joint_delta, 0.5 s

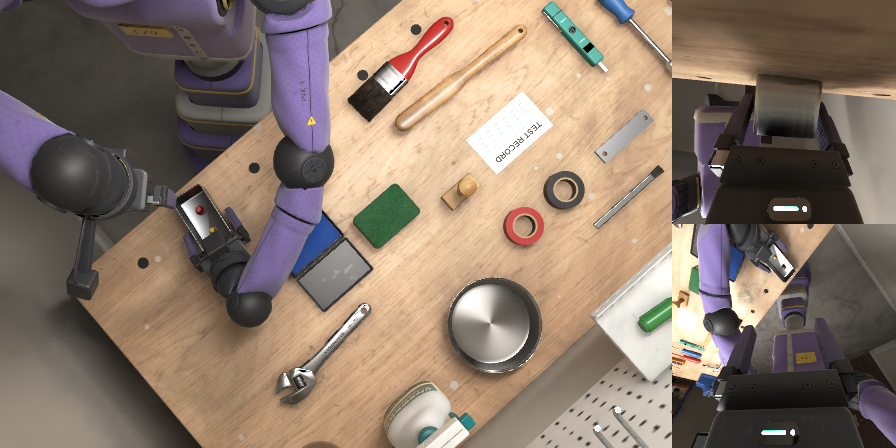R joints 139 7 -104 73 -45 98 -117, 327 18 1239, 0 0 -100, 0 -100 0, 68. L joints 61 13 -65 41 103 -103 61, 337 44 910, -63 -48 -61, 60 -80 0, 68. Torso joints 422. Camera 399 246 1981, -8 0 -100, -7 100 0

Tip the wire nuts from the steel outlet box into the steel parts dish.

L498490496481493504490460
